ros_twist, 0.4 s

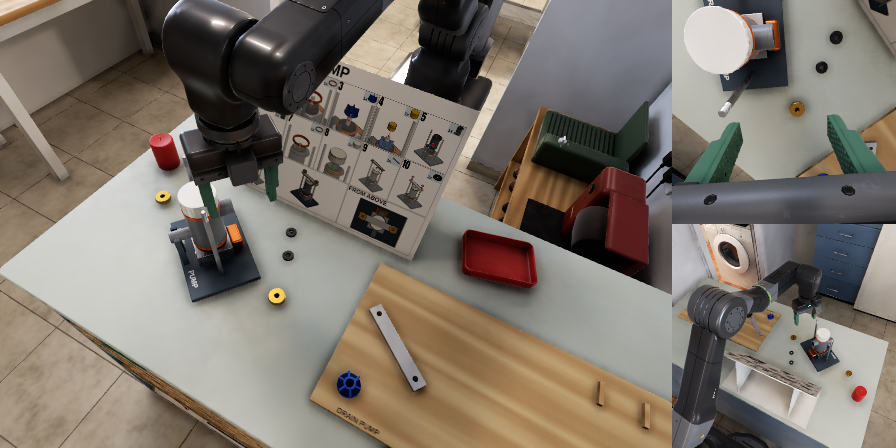R 698 -100 216, 0 0 -100, -81 59 0, 74. Base. Camera 962 153 646, -55 -22 -80, -48 88 9

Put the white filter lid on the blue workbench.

twist: {linear: {x: 0.002, y: -0.198, z: -0.017}, angular: {x: 0.01, y: 0.00, z: -0.02}}
gripper: {position: 0.074}
cmd_vel: {linear: {x: 0.000, y: 0.000}, angular: {z: 0.000}}
